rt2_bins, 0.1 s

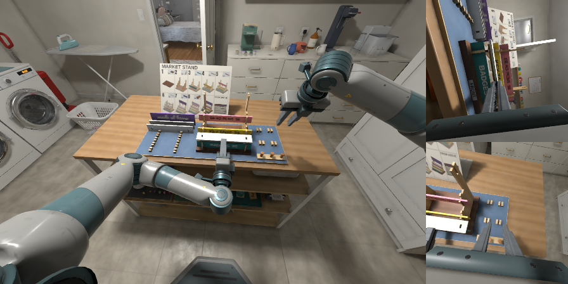R 632 -248 1026, 43 -1 -90, -1 -100 0, 32. L 596 -9 928, 100 -1 -1, 1 0 100, 5. Base. Head 4 45. Camera 137 4 1391, 70 5 -71, 7 -100 0

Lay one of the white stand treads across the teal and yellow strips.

0 128 128 128 128 128 128 192 128 128 126 128 129 129 255 128 128 128 128 128
